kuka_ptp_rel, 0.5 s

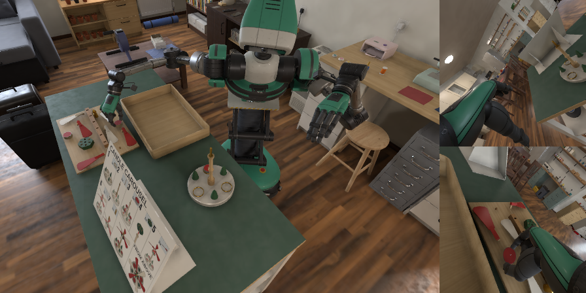R joints 122 134 -98 97 90 -61 -20, 261 -689 38, 0 -1 -100, 95 -32 0, 20, tips 15 22 124, 15 70 125, 6 44 63, -10 41 56, -22 41 52. L joints 78 38 -20 114 63 -90 1, 556 148 310, 42 -6 -90, -65 67 -35, 96, tips 15 12 123, 21 -106 124, 4 -106 125, -13 -107 122, -28 -104 102. Torso joints 154. Base. Camera 1109 -154 834, -67 -2 -74, -5 100 2

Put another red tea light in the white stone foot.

R: PTP_REL {A1 0.51, A2 -1.38, A3 4.41, A4 10.46, A5 -3.31, A6 -0.07, A7 3.86}
R: GRIP(4.5)
R: SET_ring({ring_x -0.9, ring_y 1.8, ring_z -0.4})
R: SET_little({little_x -0.5, little_y 0.7, little_z -1.6})
L: PTP_REL {A1 0.05, A2 -0.02, A3 -0.01, A4 0.00, A5 0.00, A6 -0.03, A7 0.02}
